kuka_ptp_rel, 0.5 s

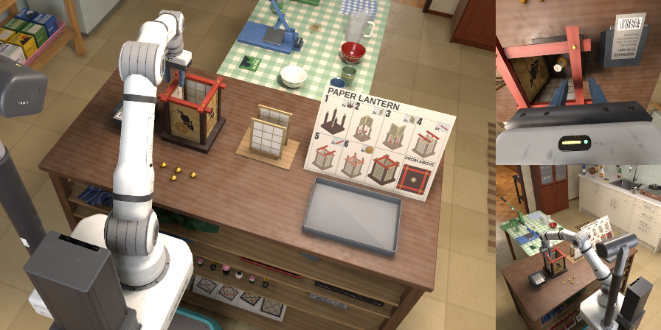R joints -14 37 78 0 65 16, 663 155 213, 0 0 -100, 3 100 0, 40. Torso joints 490. Base. Camera -476 -407 1282, 63 16 -76, 31 -95 6

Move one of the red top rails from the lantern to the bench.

PTP_REL {A1 0.00, A2 0.30, A3 -0.07, A4 0.00, A5 -0.19, A6 0.02}
GRIP(0.0)
